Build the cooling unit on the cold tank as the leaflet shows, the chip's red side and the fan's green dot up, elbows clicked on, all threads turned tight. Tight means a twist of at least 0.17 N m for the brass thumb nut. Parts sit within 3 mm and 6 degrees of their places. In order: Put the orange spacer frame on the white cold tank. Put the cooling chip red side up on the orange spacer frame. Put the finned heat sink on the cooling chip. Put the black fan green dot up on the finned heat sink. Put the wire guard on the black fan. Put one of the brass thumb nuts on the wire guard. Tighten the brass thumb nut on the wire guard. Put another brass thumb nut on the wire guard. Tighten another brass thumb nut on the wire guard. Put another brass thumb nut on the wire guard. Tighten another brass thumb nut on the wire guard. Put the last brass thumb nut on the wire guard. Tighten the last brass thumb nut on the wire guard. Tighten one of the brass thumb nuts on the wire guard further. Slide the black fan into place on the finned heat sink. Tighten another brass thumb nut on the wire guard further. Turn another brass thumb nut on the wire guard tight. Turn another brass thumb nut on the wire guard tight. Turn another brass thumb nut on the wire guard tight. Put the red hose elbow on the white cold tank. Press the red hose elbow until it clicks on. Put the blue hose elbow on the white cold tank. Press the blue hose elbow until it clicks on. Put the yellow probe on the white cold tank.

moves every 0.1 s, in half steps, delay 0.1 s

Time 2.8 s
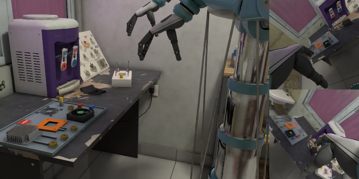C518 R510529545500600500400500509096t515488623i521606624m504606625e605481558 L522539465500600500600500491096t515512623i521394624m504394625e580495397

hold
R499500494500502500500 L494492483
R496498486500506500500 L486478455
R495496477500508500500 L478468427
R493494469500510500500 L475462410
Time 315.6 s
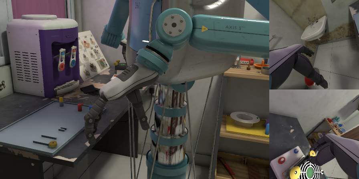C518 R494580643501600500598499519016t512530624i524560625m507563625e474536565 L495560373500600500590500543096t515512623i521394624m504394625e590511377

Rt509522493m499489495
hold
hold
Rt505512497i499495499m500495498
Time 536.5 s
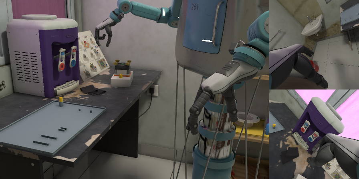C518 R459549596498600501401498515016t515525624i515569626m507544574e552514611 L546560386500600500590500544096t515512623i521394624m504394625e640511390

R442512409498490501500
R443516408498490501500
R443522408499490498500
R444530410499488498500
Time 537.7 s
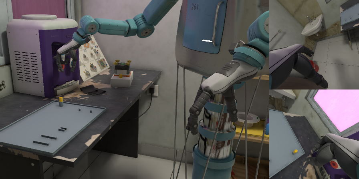C518 R425573541500600501400500491016t515525624i515569626m507544574e510525583 L545560385500600500590500544096t515512623i521394624m504394625e640511390

R483570466498492501500
R489564479498494501500
R494554487500494500500
R497540492
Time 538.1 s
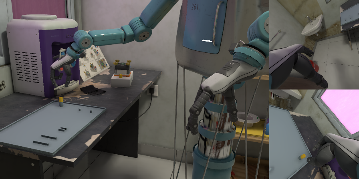C518 R420587534500600500401500485016t515525624i515569626m507544574e507528573 L545560385500600500590500544096t515512623i521394624m504394625e640511390

R498522497
hold
hold
hold
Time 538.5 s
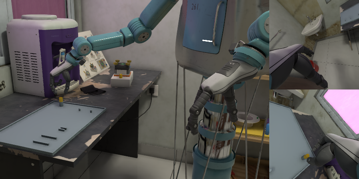C518 R419593533500600500401500484016t515525624i515569626m507544574e506529569 L546560385500600500590500544096t515512623i521394624m504394625e640511390

hold
R501514502498498501500
R501528502
R500532500
R497528499
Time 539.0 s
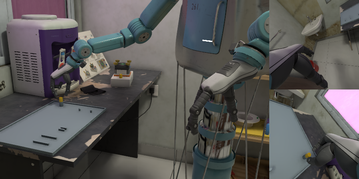C518 R420597533500600500402500483016t515525624i515569626m507544574e506529569 L546560386500600500590500544096t515512623i521394624m504394625e640511390

R500524500
R500518500
hold
hold
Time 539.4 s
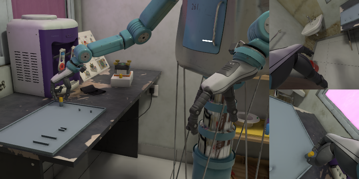C518 R419601533500600500401500483016t515525624i515569626m507544574e506530566 L546560385500600500590500544096t515512623i521394624m504394625e640511390

R500500500
hold
Rt499502500i500496500
Rt499504500i500494500
Rt500504500
Rt500504500i500494500
Rt500504500i501494500
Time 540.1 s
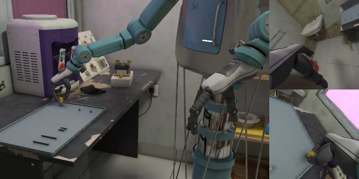C518 R419601533500600500401500483011t515528624i515564626m507544574e506530566 L546560385500600500590500544096t515512623i521394624m504394625e640511390

Rt500504500i501494500
Rt500504500i501493500
Rt500501500i500496499
Rt501506498i501492497m500500498
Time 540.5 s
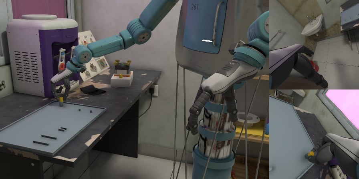C518 R419601533500600500401500483005t515531625i516559626m507544574e506530566 L546560385500600500590500544096t515512623i521394624m504394625e640511390

Rt501512496i502488495m500500497
Rt501514495i502488495
Rt501515496i502487496m500500497
Rt501514496i502487495m500500497
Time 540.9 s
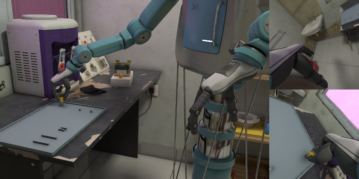C518 R419601533500600500401500483004t515532624i516557625m507544572e506530566 L545560385500600500590500544096t515512623i521394624m504394625e640511390

Rm500500497
Rm500500497
hold
R500492500m500500497
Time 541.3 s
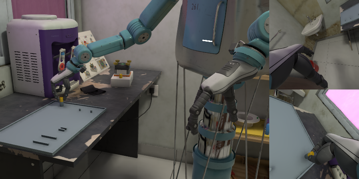C518 R419601533500600500401500483003t515532624i516557626m507544568e506530566 L546560385500600500590500544096t515512623i521394624m504394625e640511390

R500484500
R501480502m500500497
R500478500
R500474500m500500497
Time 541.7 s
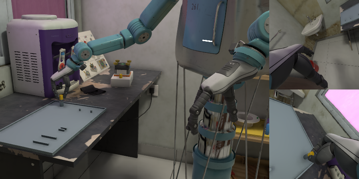C518 R420598533500600500402500483003t515532624i516557626m507544565e506529567 L545560385500600500590500544096t515512623i521394624m504394625e640511390

R500468500
R502454503500502500500
R504438507500504500500
R512424519500508500500
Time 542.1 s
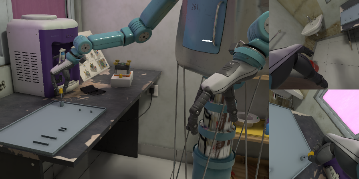C518 R420589533500600500401500484003t515532624i516557625m507544563e507529571 L545560385500600500590500544096t515512623i521394624m504394625e640511390

R521414534500512500500
R535418549500512500500e521478569
R545426561499512498500
R552438573499514498500
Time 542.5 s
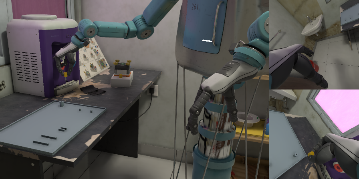C518 R425572542499600500400499492003t515532624i516557625m507544563e510526582 L545560385500600500590500544096t515512623i521394624m504394625e640511390

R555450581501514497500
R559460584502512499500
R563470586500512500500
R564478588499514498500
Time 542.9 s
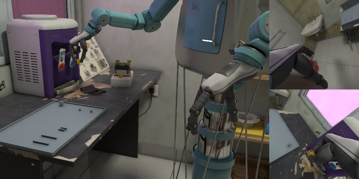C518 R437561559499600500400499501003t515532624i516557625m507544563e520519599 L545560385500600500590500544096t515512623i521394624m504394625e641511390

R562484589501514497500
R563490590502514499500
R566496591500514500500
R567504590499514498500
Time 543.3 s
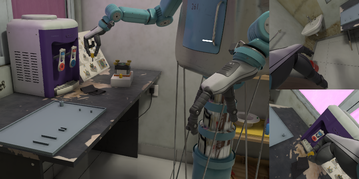C518 R451558578499600500401499511003t515532624i516557625m507544563e537513610 L545560385500600500590500544096t515512623i521394624m504394625e641511390

R565508589502512499500
R564514588502512499500
R565522587502514499500
R566532584502514499500
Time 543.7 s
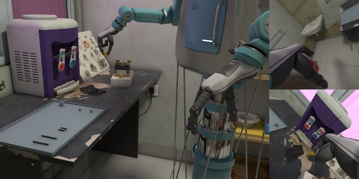C518 R465560597500600500402500521003t515532624i516557625m507544563e557511612 L545560385500600500590500544096t515512623i521394624m504394625e641511390

R561540580500514500500
R552548569500512500500
R544556555502510499500
R532558541502510499500
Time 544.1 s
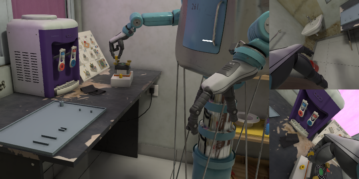C518 R477569613500600500405500530003t515532624i516557625m507544563e572511609 L546560386500600500590500544096t515512623i521394624m504394625e640511390

R521558527500508500500
R511552514
R506542506500502500500
R501524502
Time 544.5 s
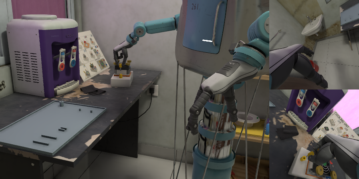C518 R481581618500600500406500534003t515532624i516557625m507544563e575514606 L546560386500600500590500544096t515512623i521394624m504394625e640511390

R500508500
R500500500
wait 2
R500500500
R500502500
R501506502
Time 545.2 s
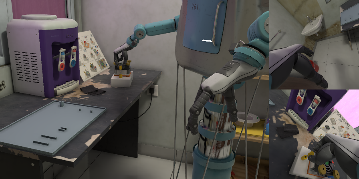C518 R482583618500600500406500535003t515532624i516557625m507544563e574515605 L545560385500600500590500544096t515512623i521394624m504394625e640511390

R501510502
R500512500
R500512500
R500510500t502513496m500501500
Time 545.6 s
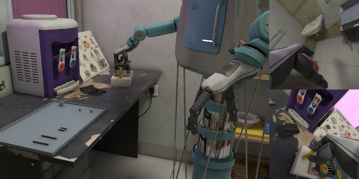C518 R482585619500600500406500535003t515532624i516557625m507544563e574516605 L546560385500600500590500544096t515512623i521394624m504394625e640511390

R500510500
R500510500
R500512500
R500512500
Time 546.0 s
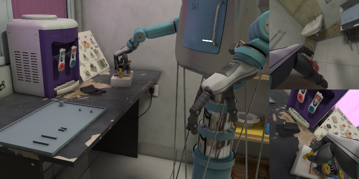C518 R482587619500600500406500534004t515532624i516557625m507545563e573517604 L546560385500600500590500544096t515512623i521394624m504394625e640511390

R500510500
R500508500
R500508500
R500506500
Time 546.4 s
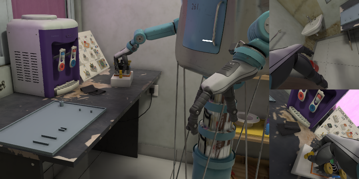C518 R482590619500600500406500534004t515532624i516557625m507545563e573518604 L546560385500600500590500544096t515512623i521394624m504394625e640511390

hold
hold
Rt502511497i502490497
Rt501504499i501496499
Rt500499500i500501500
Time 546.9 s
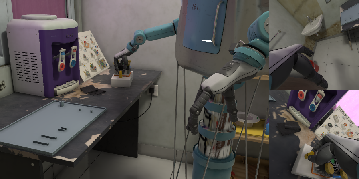C518 R482590619500600500406500534004t516532624i516558626m507545563e573518603 L546560385500600500590500544096t515512623i521394624m504394625e640511390

hold
Rt500498500i500501500
Rt500498500i500502500
Rt500495500i499506500m500500501
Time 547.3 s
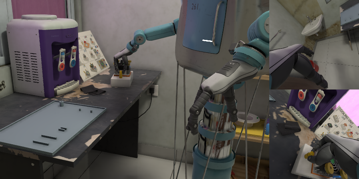C518 R482590619500600500406500534007t516530624i516559626m507545563e573518603 L546560385500600500590500544096t515512623i521394624m504394625e640511390

Rt500493500i499509499m500498504
Rt500496500m500499503
Rt500499500i500504500m499499507
Rm499500505
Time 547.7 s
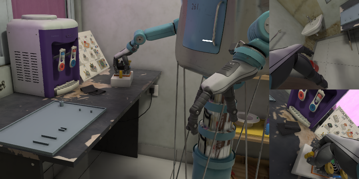C518 R482590619500600500406500535016t515524624i515568625m507544566e573518603 L546560385500600500590500544096t515512623i521394624m504394625e640511390

Rm500500506
Rm500500504
Rm500500502
Rm500500502
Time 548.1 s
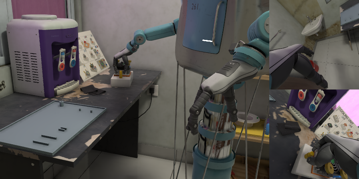C518 R482590619500600500406500534016t515525624i515568626m506543573e573518603 L546560385500600500590500544096t515512623i521394624m504394625e640511390

hold
Rt500499500i500501500
R500492500t500493500i500507500
R498480501t500492500i500508500
R498470501
R500462500
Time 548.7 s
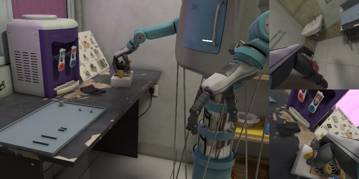C518 R482587618500600500406500534025t515519624i515575626m506543574e573517604 L546560385500600500590500544096t515512623i521394624m504394625e640511390

R501450502
R500438500
R500434500
R500440500
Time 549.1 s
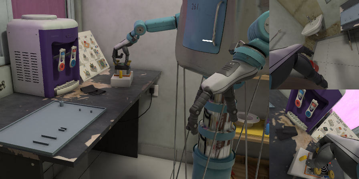C518 R482576618500600500406500534027t515517624i515576626m506543574e575513606 L546560385500600500590500544096t515512623i521394624m504394625e640511390

R500450500e506498499
R500458500
R500474500
R500492500502500499500
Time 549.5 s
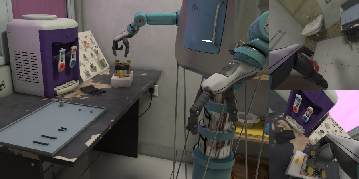C518 R482565619500600500406500534027t515517624i515576626m506543574e577511607 L545560385500600500590500544096t515512623i521394624m504394625e640511390

hold
hold
hold
hold
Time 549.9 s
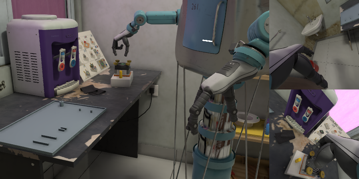C518 R482565619500600501406500535027t515517624i515576626m506543574e577510608 L545560385500600500590500544096t515512623i521394624m504394625e640511390

hold
hold
hold
hold
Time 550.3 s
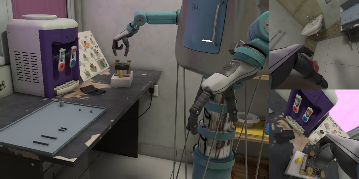C518 R482565619500600501406500535027t515517624i515576626m506543574e577510608 L546560385500600500590500544096t515512623i521394624m504394625e640511390

hold
hold
hold
hold
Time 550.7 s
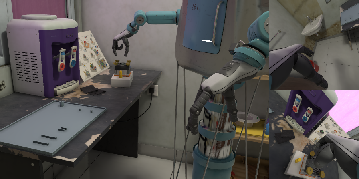C518 R482565619500600501406500535027t515517624i515576626m506543574e577510608 L546560385500600500590500544096t515512623i521394624m504394625e640511390

done
